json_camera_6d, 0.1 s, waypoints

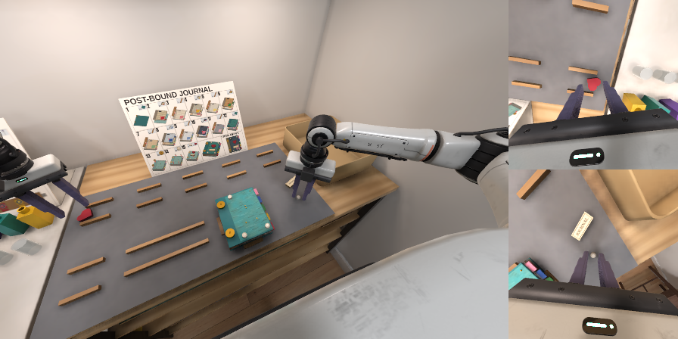R 157 86 589, 0 68 73, 93 26 -24, 24. L -551 115 513, 0 68 73, -75 48 -46, 49. Base. Camera 526, 0 -69 -73
{"right": {"position": [0.157, 0.086, 0.589], "rotation": [0.359, -0.682, 0.637, 0.933, 0.264, -0.244], "gripper": 0.024}, "left": {"position": [-0.551, 0.115, 0.513], "rotation": [0.666, 0.544, -0.510, -0.746, 0.485, -0.456], "gripper": 0.049}, "base": [0.000, 0.000, 0.000]}

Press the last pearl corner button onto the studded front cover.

{"right": {"position": [0.157, 0.094, 0.598], "rotation": [0.362, -0.681, 0.637, 0.932, 0.266, -0.245], "gripper": 0.024}, "left": {"position": [-0.551, 0.114, 0.512], "rotation": [0.666, 0.544, -0.510, -0.746, 0.485, -0.456], "gripper": 0.049}, "base": [0.000, 0.000, 0.001]}
